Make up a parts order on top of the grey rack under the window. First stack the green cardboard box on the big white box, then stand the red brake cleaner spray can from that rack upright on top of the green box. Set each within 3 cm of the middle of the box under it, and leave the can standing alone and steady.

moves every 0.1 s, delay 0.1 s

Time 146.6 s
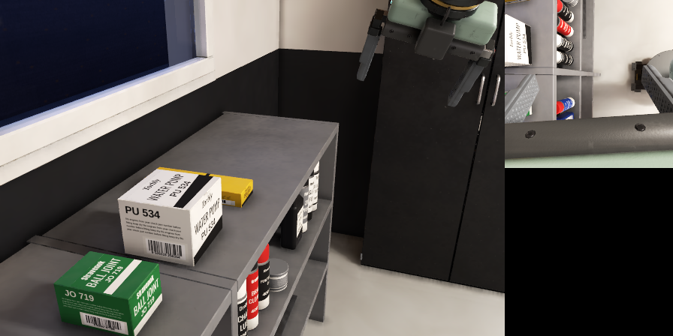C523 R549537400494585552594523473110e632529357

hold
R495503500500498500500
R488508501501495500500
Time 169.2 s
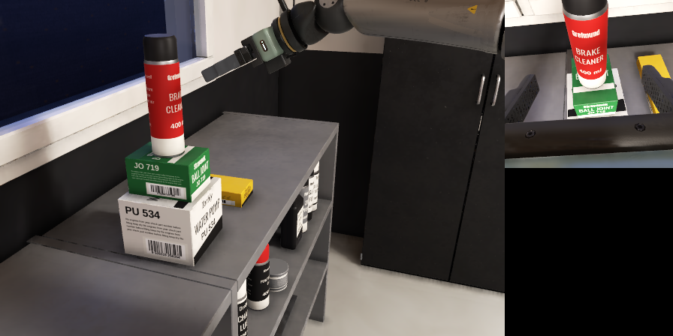C523 R484542459418547532536500593110e602528384

done
